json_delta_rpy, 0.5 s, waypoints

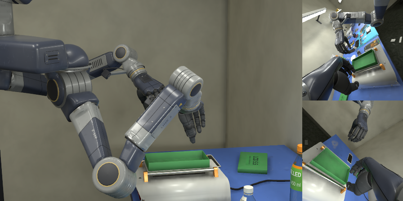R 323 -458 208, 28 -7 -96, 74 65 17, 27, tips 15 26 124, 21 68 125, 4 68 125, -12 69 122, -28 71 109. L 405 -260 226, 12 -23 -97, 40 90 -16, 28, tips 15 -26 124, 21 -68 125, 4 -68 125, -12 -69 122, -28 -71 109. Camera -873 -1229 611, 78 60 -21, 61 -80 -1

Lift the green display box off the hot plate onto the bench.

{"right": {"position": {"x": 11.7, "y": 17.8, "z": -44.2}, "rotation": {"roll": -0.5, "pitch": -0.7, "yaw": 3.1}, "thumb": {"thumb_x": -0.1, "thumb_y": -0.2, "thumb_z": 0.0}, "index": {"index_x": 0.0, "index_y": 0.1, "index_z": 0.0}, "middle": {"middle_x": 0.0, "middle_y": -0.5, "middle_z": 0.5}, "ring": {"ring_x": 0.0, "ring_y": -0.1, "ring_z": 0.0}, "little": {"little_x": 0.1, "little_y": 0.4, "little_z": 0.0}}, "left": {"position": {"x": -58.7, "y": -62.1, "z": -63.4}, "rotation": {"roll": -1.5, "pitch": -2.5, "yaw": -21.1}, "thumb": {"thumb_x": 0.1, "thumb_y": 0.3, "thumb_z": 0.1}, "index": {"index_x": 0.0, "index_y": -0.1, "index_z": -0.8}, "middle": {"middle_x": 0.0, "middle_y": 0.5, "middle_z": 0.5}, "ring": {"ring_x": 0.0, "ring_y": 0.1, "ring_z": 0.0}, "little": {"little_x": 0.2, "little_y": -0.4, "little_z": 0.0}}}
